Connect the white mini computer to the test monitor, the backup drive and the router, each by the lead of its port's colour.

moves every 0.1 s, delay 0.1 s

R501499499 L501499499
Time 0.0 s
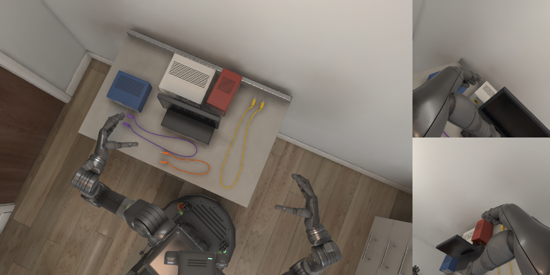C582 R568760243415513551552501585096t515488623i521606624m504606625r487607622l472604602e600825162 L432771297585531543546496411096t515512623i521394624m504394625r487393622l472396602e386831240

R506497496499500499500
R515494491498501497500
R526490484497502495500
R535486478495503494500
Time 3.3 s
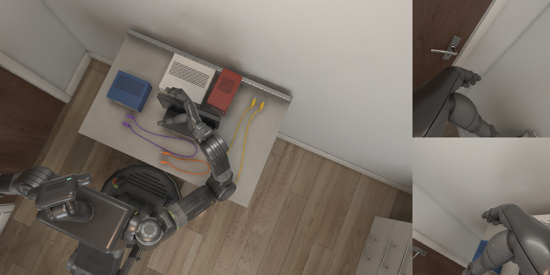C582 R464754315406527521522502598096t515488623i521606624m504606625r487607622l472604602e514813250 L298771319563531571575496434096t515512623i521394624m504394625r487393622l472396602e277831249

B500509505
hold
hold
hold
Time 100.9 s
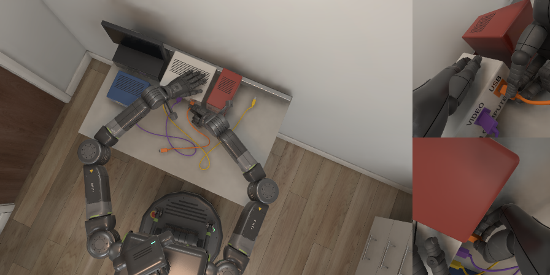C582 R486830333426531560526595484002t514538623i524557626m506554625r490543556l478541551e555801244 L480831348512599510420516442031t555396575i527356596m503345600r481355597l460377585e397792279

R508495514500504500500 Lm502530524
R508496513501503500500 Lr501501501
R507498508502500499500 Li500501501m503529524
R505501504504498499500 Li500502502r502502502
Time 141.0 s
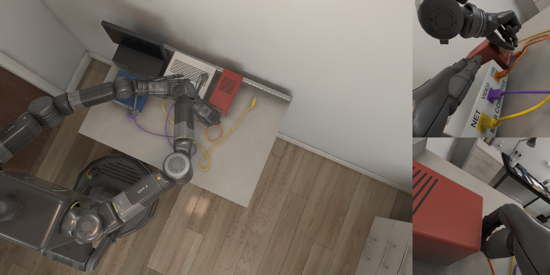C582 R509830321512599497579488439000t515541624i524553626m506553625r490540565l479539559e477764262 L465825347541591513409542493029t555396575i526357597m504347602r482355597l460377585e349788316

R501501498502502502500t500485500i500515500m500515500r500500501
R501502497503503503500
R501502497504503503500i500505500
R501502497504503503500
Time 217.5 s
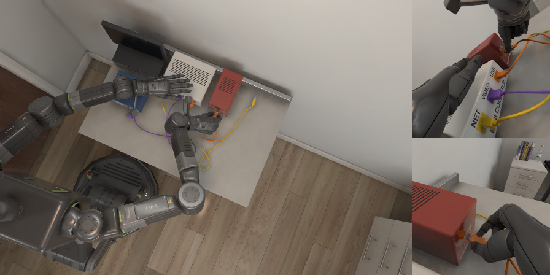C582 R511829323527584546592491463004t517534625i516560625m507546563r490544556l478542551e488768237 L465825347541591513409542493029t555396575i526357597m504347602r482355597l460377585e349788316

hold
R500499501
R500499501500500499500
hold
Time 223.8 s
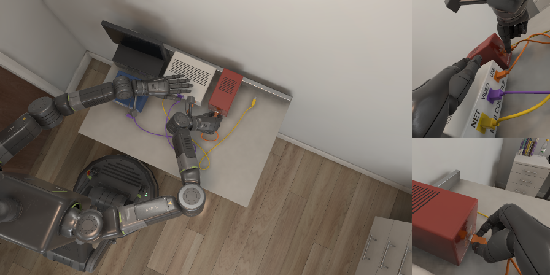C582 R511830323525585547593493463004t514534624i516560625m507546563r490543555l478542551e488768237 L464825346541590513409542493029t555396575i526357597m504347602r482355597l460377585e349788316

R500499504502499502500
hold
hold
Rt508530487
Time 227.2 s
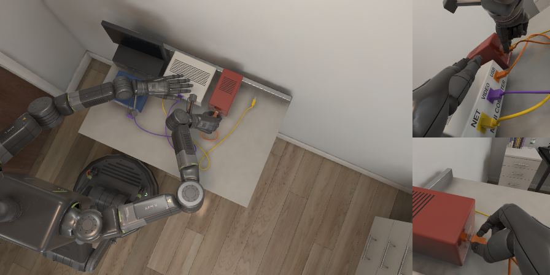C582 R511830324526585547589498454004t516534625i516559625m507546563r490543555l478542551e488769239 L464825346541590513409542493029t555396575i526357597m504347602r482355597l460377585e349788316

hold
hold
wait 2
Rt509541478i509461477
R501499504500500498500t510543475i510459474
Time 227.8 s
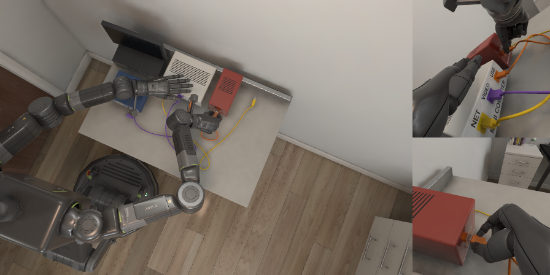C582 R511830324524585547589500454004t516534625i516559625m507546563r490543555l478542551e488768239 L464825346541590513409542493029t555396575i526357597m504347602r482355597l460377585e349788316

R501499505500500497500
Ri510459473
R502499505501500500500
R503499505501500502500
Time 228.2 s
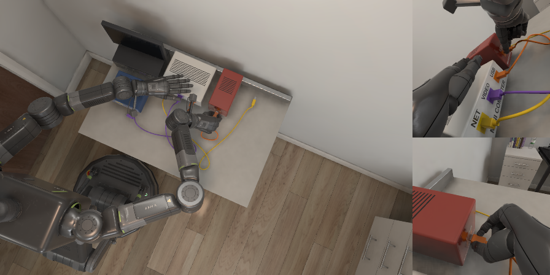C582 R511829324526585547589498454003t517536624i516560625m507546563r490543555l478542551e487769239 L464825346541590513409542493029t555396575i526357597m504347602r482355597l460377585e349788316

hold
R503499506500500499500
Re499497504
hold
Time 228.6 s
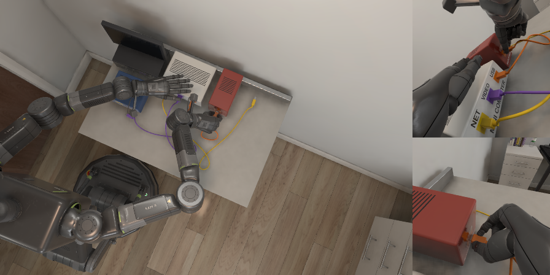C582 R511829324525585547589499455003t516536624i516561625m507546563r490543555l478542551e487768240 L464825346541590513409542493029t555396575i526357597m504347602r482355597l460377585e349788316

hold
hold
Rt511546469i513453466
R501499506t511548468i513452464
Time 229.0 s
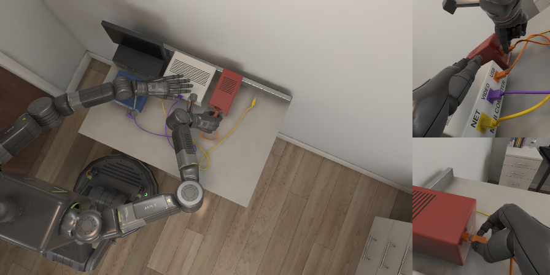C582 R511829324525585547589499455003t516536624i516561625m507546563r490543555l478542551e487768240 L464825346541590513409542493029t555396575i526357597m504347602r482355597l460377585e349788316

Ri514451464
R502499506t511545469i514449463
R504499508501501500500t511543470i514447462
R506499511501502500500t511542471
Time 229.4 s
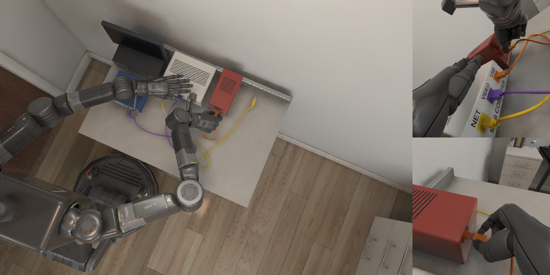C582 R511830325525585546589499454000t515540622i515565625m507546563r490543555l478542551e487768241 L464825346541590513409542493029t555396575i526357597m504347602r482355597l460377585e349788316

R507499513501503500500t508544468i512447465
R507500514
R505500512501501499500
Rt517538474i512445464
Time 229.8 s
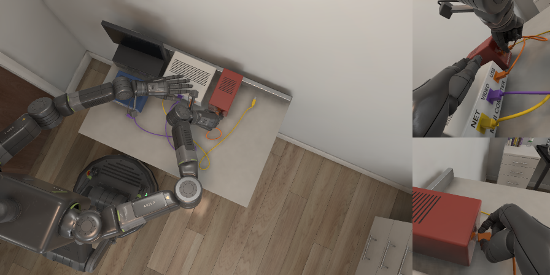C582 R512829327527585546587499451000t504547618i515568625m507546563r490543555l478542551e486768244 L464824346541590513409542493029t555396575i526357597m504347602r482355597l460377585e349788316

R502500500501498499500
R500500495501496500500
R499500494500496500500
hold
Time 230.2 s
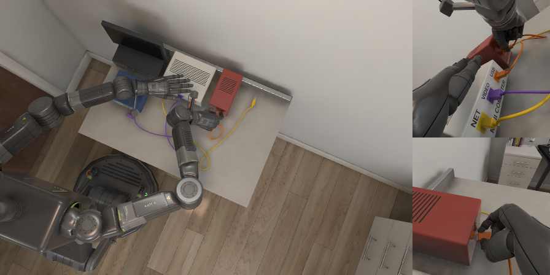C582 R512829326525584547589499454000t505548618i516569625m507546563r490543555l478542551e487768241 L465825347540591513409542493029t555396575i526357597m504347602r482355597l460377585e349788316

Rt516535475i512442462
hold
hold
hold
Rt514530481i510446469
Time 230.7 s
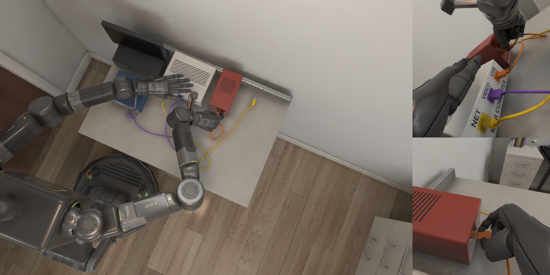C582 R512829326525585547589499454000t506548618i516570625m507546563r490543555l478542551e487768241 L465825347541591513409542493029t555396575i526357597m504347602r482355597l460377585e349788316

Rt512525486i508450475
R499499498t512522488i508453478
Rt511521489i506456480
R499499499t511521490i506459482
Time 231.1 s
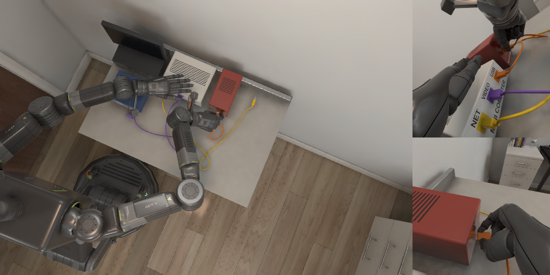C582 R512829326525585547589499454000t506545620i516567626m507546563r490543555l478542551e487768240 L465825347541591513409542493029t555396575i526357597m504347602r482355597l460377585e349788316

R499499499t511522490i506462484
Ri505465485
Rt511524489i505467485
Ri505469486
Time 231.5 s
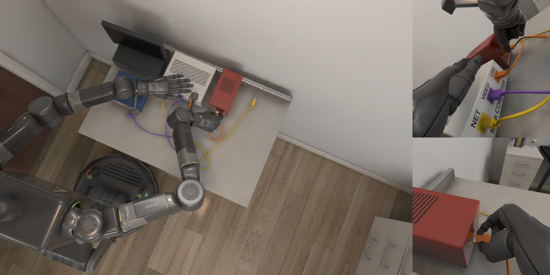C582 R512829325525585547589499454000t505541622i516563626m507546563r490543555l478542551e487768240 L465825347541591513409542493029t555396575i526357597m504347602r482355597l460377585e349788316

Rt510524489
hold
Ri504469487
Ri504470487
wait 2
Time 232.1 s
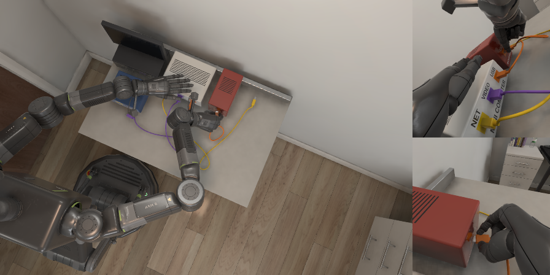C582 R512829325525585547589499454000t506541622i516564626m507546563r490543555l478542551e487768240 L465825347541591513409542493029t555396575i526357597m504347602r482355597l460377585e349788316

R499499500499502500500
R498498500498504500500
R498498501498506501500
R498498501498507501500
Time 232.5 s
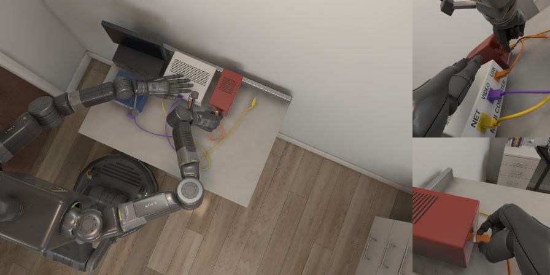C582 R512829326527586544587499451000t505541621i516563626m507546563r490543555l478542551e487768242 L465825347541591513409542493029t555396575i526357597m504347602r482355597l460377585e349788316

R498498502498508501500
R498498502497508501500
R497498502498508500500
R497498502498507500500
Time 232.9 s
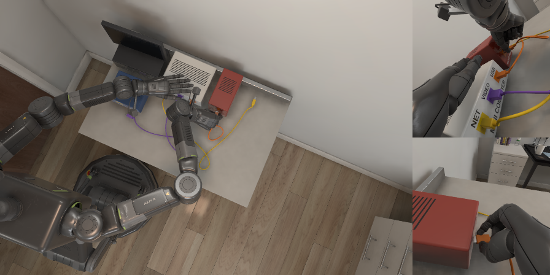C582 R512829326530587539581498442000t504541621i516563626m507546563r490543555l478542551e485768247 L465825347541591513409542493029t555396575i526357597m504347602r482355597l460377585e349788316

R497499502499506500500
R497499501500505500500
R498499501
R499499501500502500500
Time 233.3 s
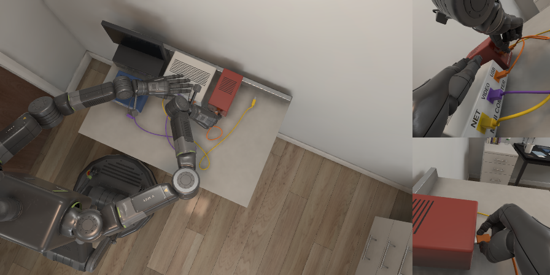C582 R511829326532587536577498436000t504542621i516563626m507546563r490543555l478542551e483769250 L465825347541591513409542493029t555396575i526357597m504347602r482355597l460377585e349788316

hold
hold
hold
Rt511517493i503476491
Rt511514495i503480493
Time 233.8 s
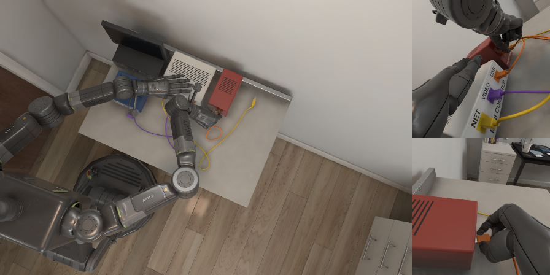C582 R512829326533588535576498435000t503542621i516563626m507546563r490543555l478542551e483769251 L465825347541591513409542493029t555396575i526357597m504347602r482355597l460377585e349788316

R499498500500498500500t510511497i502483495
Rt510509498i502485496
R500498500501497499500t509508498i501487496
R500499499501496499500t509507498
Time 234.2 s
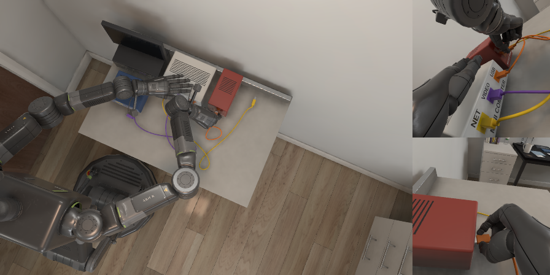C582 R511829326532588536577498436000t504540621i516564627m507546563r490543555l478542551e484769250 L465825347541591513409542493029t555396575i526357597m504347602r482355597l460377585e349788316

Rt509506499i501488497
R500498500500498500500i501489497
Rt508507499
R500498501500499500500t508507499i501490497
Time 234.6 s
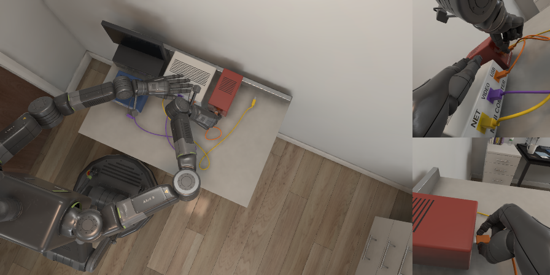C582 R511829326531588537579498439001t506538622i516563626m507546563r490543555l478542551e484768249 L465825347541591513409542493029t555396575i526357597m504347602r482355597l460377585e349788316

hold
Rt507507499
hold
hold
R499498501501498499500t507507498
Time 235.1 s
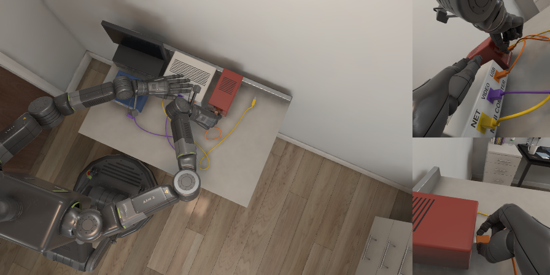C582 R511829326530588537580498440002t507538623i516563626m507546563r490543555l478542551e484768248 L465825347541591513409542493029t555396575i526357597m504347602r482355597l460377585e349788316

R499498500501497499500
R498498500500495500500
R498498500500494500500
R498498500500492500500
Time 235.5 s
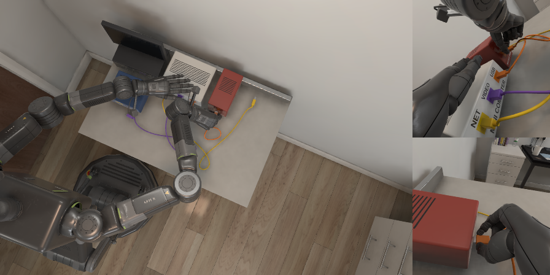C582 R511829326528588538583498444003t509537623i516563626m507546563r490543555l478542551e485768247 L465825347541591513409542493029t555396575i526357597m504347602r482355597l460377585e349788316

R498498500501492500500
R498497500501492500500
R498497500501493500500
R499498500500494500500
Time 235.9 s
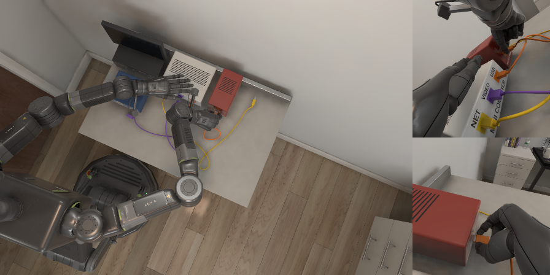C582 R511829326524588542588498453003t510537623i516564626m507546563r490543555l478542551e487767243 L465825347541591513409542493029t555396575i526357597m504347602r482355597l460377585e349788316

R499498501500496500500
Rt502507498
hold
hold
Rt502514496i502485496m500499501r500500501l500500501
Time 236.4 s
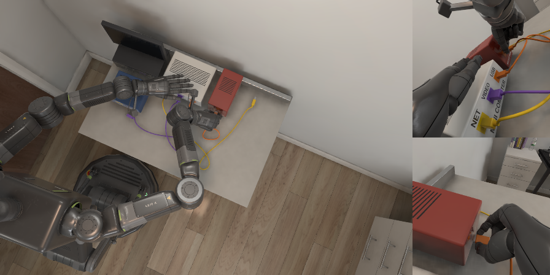C582 R511829326523588542589498455003t510537623i516564626m507546563r490543555l478542551e487767242 L465825347541591513409542493029t555396575i526357597m504347602r482355597l460377585e349788316

R498498501501501500500t501519493i502481494
R499498501501503501500t501519492
R499499502501504502500i503480493m500500499
R499499502500505500500t503517493r500500499
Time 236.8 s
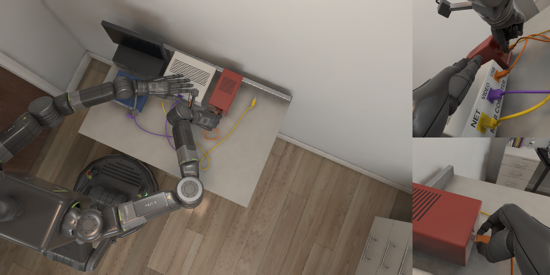C582 R511829326523588542588499453000t507539622i515564626m507545563r490543556l478542551e487767242 L465825347541591513409542493029t555396575i526357597m504347602r482355597l460377585e349788316

R498499502500505498500
R498499502499504497500t505514494l501500499
R498499503499504497500
Rt505515494
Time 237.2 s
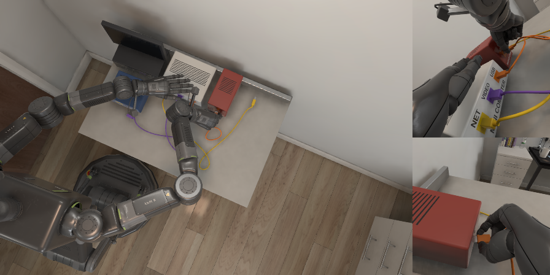C582 R511829326528588539585497447000t505540621i516564626m507545563r490543556l478542551e485768246 L465825347541591513409542493029t555396575i526357597m504347602r482355597l460377585e349788316

R499498502501502501500
R499498502
hold
hold
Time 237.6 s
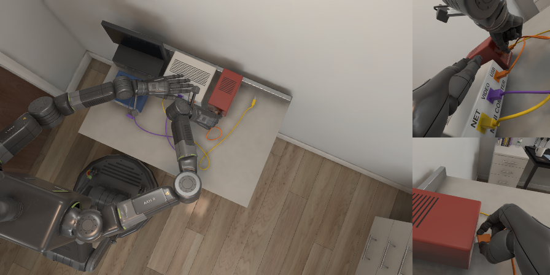C582 R511829326528588539583498445000t504541621i516564626m507545563r490543556l478542550e485768247 L465825347541591513409542493029t555396575i526357597m504347602r482355597l460377585e349788316

hold
R498499495
R496501490500500500500
R496507489500503500500
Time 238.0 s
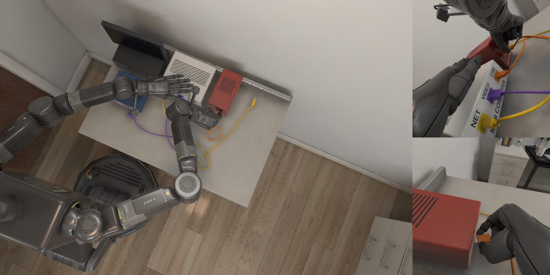C582 R511830325528588539584498445000t504541621i516563626m507545562r490543556l478542550e485768246 L465825347541591513409542493029t555396575i526357597m504347602r482355597l460377585e349788316

R496512493500505500500t507511497i501485495
R496514497500505500500t509505500i500490497
R497514499t510505500i500491497
R498511499500502499500
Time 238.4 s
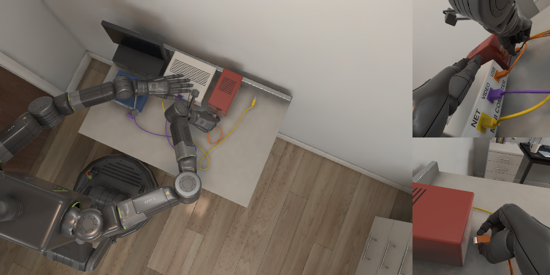C582 R510835323530588537580498440002t507537623i515563626m507545562r490543556l478542550e484771247 L465825347541591513409542493029t555396575i526357597m504347602r482355597l460377585e349788316

R499507500t506508498
R499503499t504508498
hold
hold
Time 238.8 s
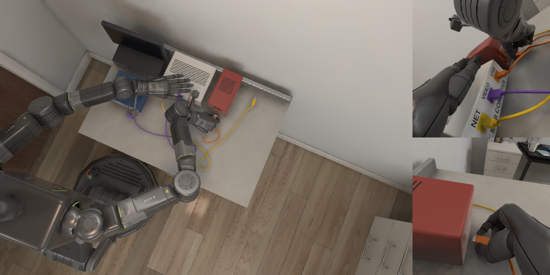C582 R510838323531587537580497440003t510536623i515563626m507545562r490543556l478542550e484772248 L465825347541591513409542493029t555396575i526357597m504347602r482355597l460377585e349788316

hold
Rt502507498i501493498
Rt501502500i501498500
Rt500499500i500501500
Rt500499500
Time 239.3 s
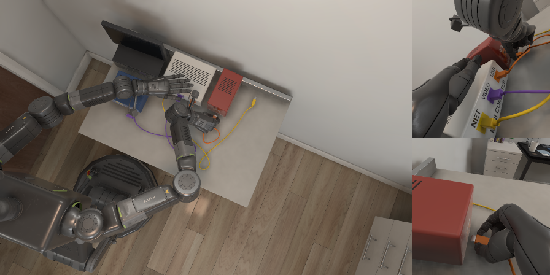C582 R510838323531587537580497440005t510535624i516564626m507545562r490543556l478542550e484772248 L465825347541591513409542493029t555396575i526357597m504347602r482355597l460377585e349788316

Rt500498500i499502500
Rt500498500
Rt500497500i500502500
Ri500501500
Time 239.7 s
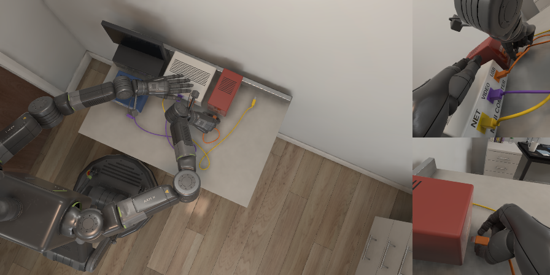C582 R510838323531587537580497440008t510533624i515566626m507545562r490543556l478542550e484772248 L465825347541591513409542493029t555396575i526357597m504347602r482355597l460377585e349788316

Rt500499500
Ri500499500
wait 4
R498499497502495500500
R498499494504490499500
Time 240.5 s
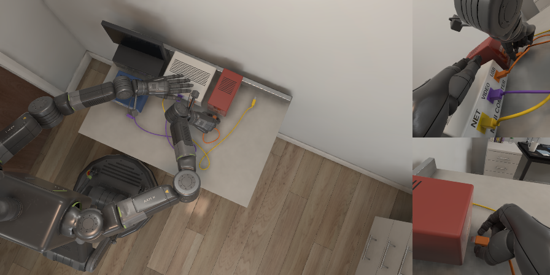C582 R510838323530587538581498441009t510532624i515566626m507545562r490543556l478542550e484772247 L465825347541591513409542493029t555396575i526357597m504347602r482355597l460377585e349788316

R498500490506488499500t502498500m500500502r500499502l500499501
R498501491506488499500
R498500494504492499500t502498500l500499501
Rt500498500m500500502r500500501l500500501
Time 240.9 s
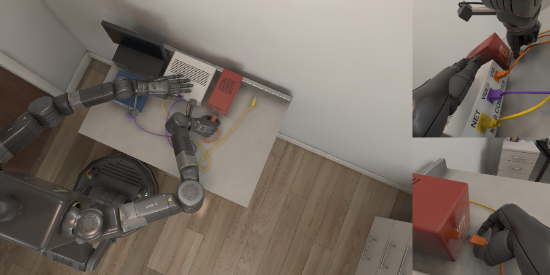C582 R509838321525584549589501454011t512530624i515566626m507545564r490542557l478541552e488771237 L465825346541591513409542493029t555396575i526357597m504347602r482355597l460377585e349788316

Rl501500501
R499499500m500499501
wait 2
R499496499t500493501i500505500m500500502r500499503l500499502
R499494499t502492501r500498503l500499504
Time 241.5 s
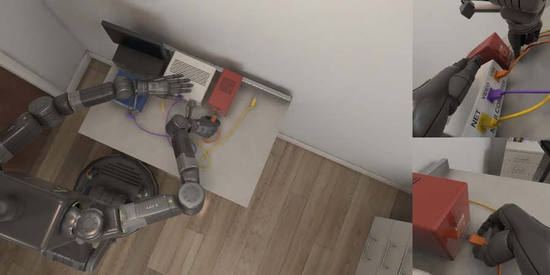C582 R509838321525584549589501454011t512529624i515566626m507544566r490542558l479541553e488771237 L465825347541591513409542493029t555396575i526357597m504347602r482355597l460377585e349788316

R499493500i500504499m500498504r500499503l500499503
Rt502499500m500498504
Rm499501506r500500502l500500502
hold
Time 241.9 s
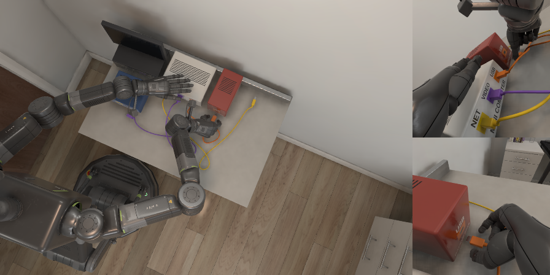C582 R509837321525584549589500454019t514522624i515571625m507542571r490541562l478540556e488771237 L465825347541591513409542493029t555396575i526357597m504347602r482355597l460377585e349788316

Rm500501502r500500502l500500502
Ri500499500m500500501r500500502l500500502
hold
Rr500500502
Rl501499501
R499500500499500500500t501505500i500496500
R499501500499499500500
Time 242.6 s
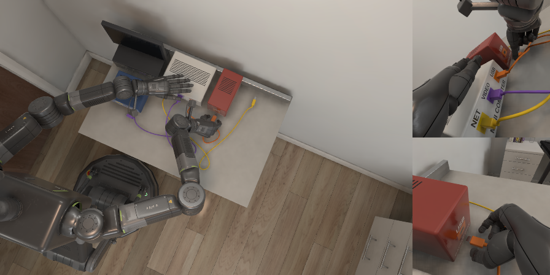C582 R509837321525584549589500454019t515523624i515571625m506543574r490541566l478539559e488770237 L465825347541591513409542493029t555396575i526357597m504347602r482355597l460377585e349788316

R499502500498499500500t500504500i500496500
R499502500t500504499i500496499l500500499
R499502500499499500500t501513497i502487497m500500498r500500498l500500498
Rt500502500i500498500m500501500r499500500l500501500
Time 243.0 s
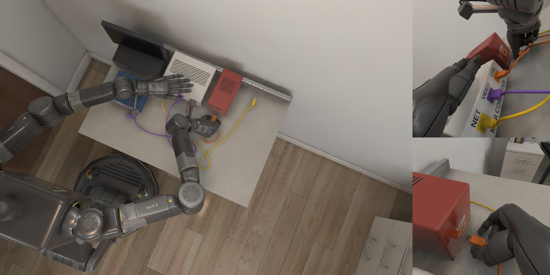C582 R509838321524585547589500455010t515530624i516565625m506543574r491541566l479539559e487771238 L465825347541591513409542493029t555396575i526357597m504347602r482355597l460377585e349788316

Rt501510497i501491497m500500499r500500499l500501499
Rt499495501i498504501m500500502r500500501l500500501
Rt499494501i498505501
Rt499491502i498508502
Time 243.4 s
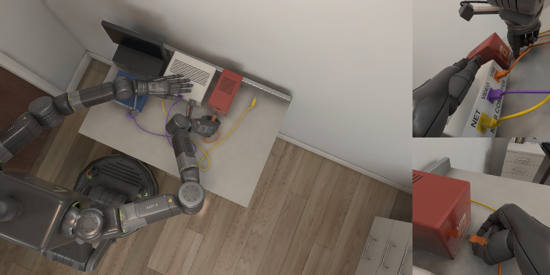C582 R509838321524585547590500456007t515531624i515563625m506543574r490541565l479539559e488771238 L465825347541591513409542493029t555396575i526357597m504347602r482355597l460377585e349788316

Rt500495501i500503501
hold
R499500500t499498500
hold
R499500500
hold
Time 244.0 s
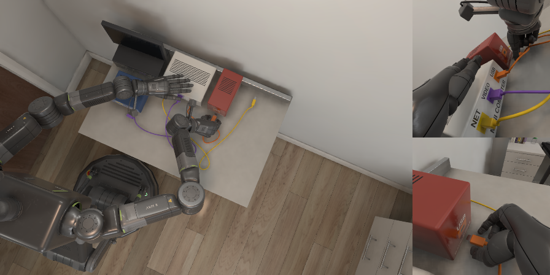C582 R509838321524585547590500456015t515526625i515567626m506543575r490541566l479539560e488771238 L465825347541591513409542493029t555396575i526357597m504347602r482355597l460377585e349788316

Rt499499500
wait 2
R499500500t499505500i500493500
Rt500505500
Rt500506500i501492499
Rt500505500i501492500
